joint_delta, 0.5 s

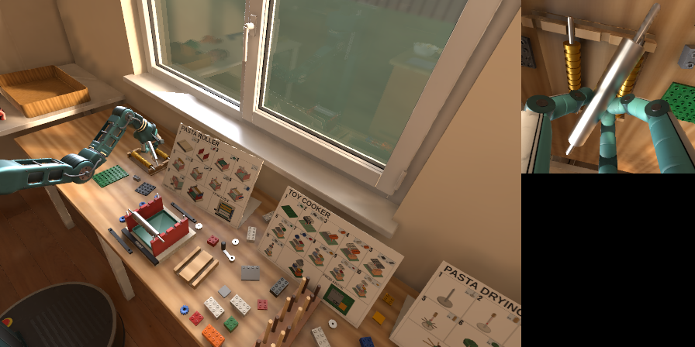R joints -14 52 68 -12 -79 -141, 691 163 99, 11 26 -96, -93 36 -1, 12, tips 0 -30 153, 6 4 145, -5 3 150. Torso joints 476. Base. Camera 129 -872 918, 63 43 -64, 63 -77 10

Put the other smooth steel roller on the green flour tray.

R581372790509371794504t500533483i480489484m531482470 B500500500
